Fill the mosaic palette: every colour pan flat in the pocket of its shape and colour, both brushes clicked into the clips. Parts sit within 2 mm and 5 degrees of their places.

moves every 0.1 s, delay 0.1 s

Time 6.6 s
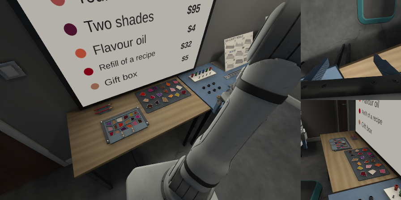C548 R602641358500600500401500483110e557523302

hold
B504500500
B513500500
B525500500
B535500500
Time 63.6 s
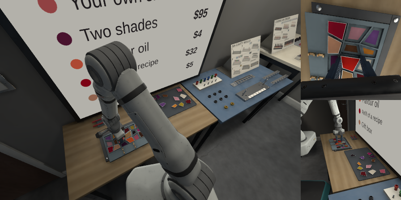C548 R453692341500600500435500576044e478546320

hold
R500500500500500501510
R500500500500500501508
hold
hold
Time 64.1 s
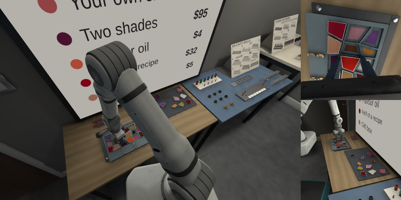C548 R453692341499600500435500576053e478546320

hold
hold
R500496500
R500488500
R504481504
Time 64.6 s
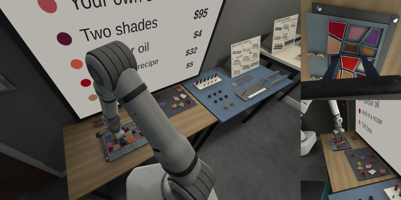C548 R453691341499600500435500576052e479545320

R511476511500501500500
R523479522500503499500
R536486535500505500500
R545493543500505500500
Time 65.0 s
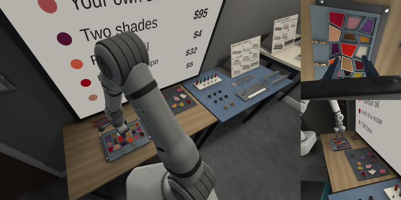C548 R459682348500600500436500577052e486540319

R549498547500505500500
R549499547500505499500
R548500547500506499500
R548500547500506499500
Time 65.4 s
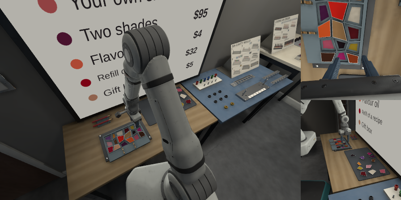C548 R478681366499600500442500582052e499539328

R549500547500505499500
R549500548501505499500
R549500548501505500500
R548501547501505500500
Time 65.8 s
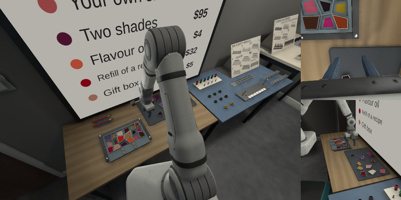C548 R498681385500600499449500586052e511542338

R548501547500505499500
R546502544500506499500
R541505541500506499500
R531510531501505500500
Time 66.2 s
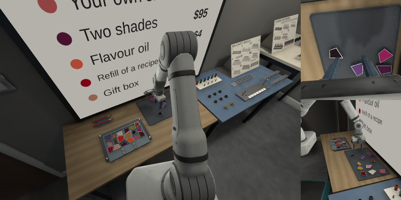C548 R517682403500600499455501590052e523548346

R518516518501503499500
R508515507501502499500
R502509502
hold
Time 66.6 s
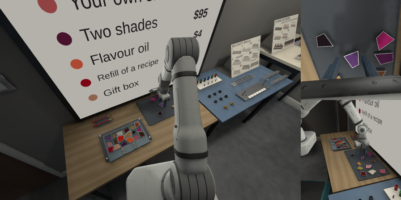C548 R524687410500600500459500591052e528555353

hold
hold
R500504499
R500509499
R500512499
